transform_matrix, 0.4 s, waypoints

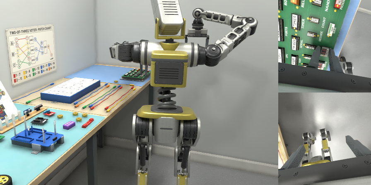R 310 -171 267, 0 -1 -100, 0 -100 1, 110. L 574 157 40, 1 0 -100, -23 -97 0, 24. Base. Camera -1456 47 536, 95 7 -30, 8 -100 2
right matrix: 1.000 0.000 0.001 0.310 0.000 -1.000 -0.008 -0.171 0.001 0.008 -1.000 0.267; gripper: 0.110
left matrix: 0.972 -0.233 0.014 0.574 -0.233 -0.972 -0.001 0.157 0.014 -0.002 -1.000 0.040; gripper: 0.024
base: 0.000 0.000 0.000

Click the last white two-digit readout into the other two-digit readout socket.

left matrix: 0.971 -0.240 0.003 0.571 -0.240 -0.971 0.003 0.161 0.002 -0.004 -1.000 0.095; gripper: 0.061
